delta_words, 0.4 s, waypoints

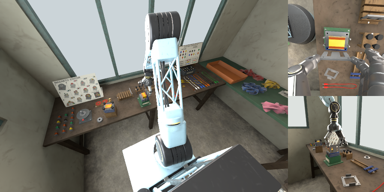R 38 746 723, 0 100 0, -37 0 93, 90, tips 0 -59 176, 30 96 176, 0 54 178, -30 102 174. Camera 924, 0 76 65, 100 0 0

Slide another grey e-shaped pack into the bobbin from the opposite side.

R left 9 down 11 near 2 tipaway 0 close 15t500515500i500500500m500477498r500506496
